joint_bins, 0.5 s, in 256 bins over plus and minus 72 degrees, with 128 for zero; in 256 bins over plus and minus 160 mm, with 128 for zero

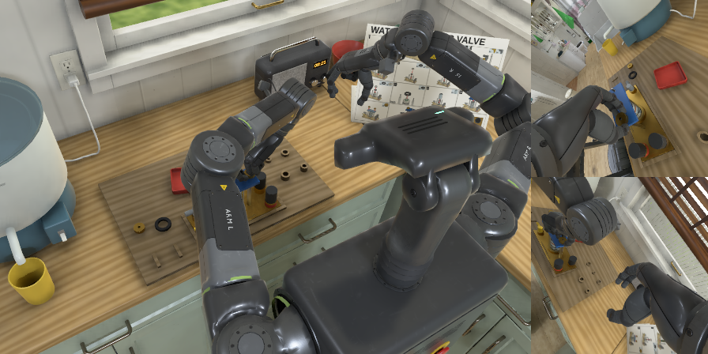R joints 91 67 -64 107 -88 79 -172, 459 -292 301, 0 -1 -100, 85 52 -1, 52, tips 15 13 124, 24 80 125, 6 81 125, -10 40 66, -22 39 60. L joints 98 -14 -106 55 -88 115 -23, 470 -36 152, -1 1 -100, 4 -100 -1, 20, tips 15 -29 124, 24 -63 125, 6 -65 125, -10 -43 56, -22 -42 51. Torso joints 359. Base. Camera -178 337 994, 55 -36 -75, -50 -87 5

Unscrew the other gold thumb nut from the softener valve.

128 128 128 128 128 128 128 139 128 128 128 128 128 128 128 128 128 128 128 128 128 128 128 130 138 133 157 107 119 103 76 128 140 130 129 119 130 129 121 130 128 129 129 128 128 128 128 128 128 128
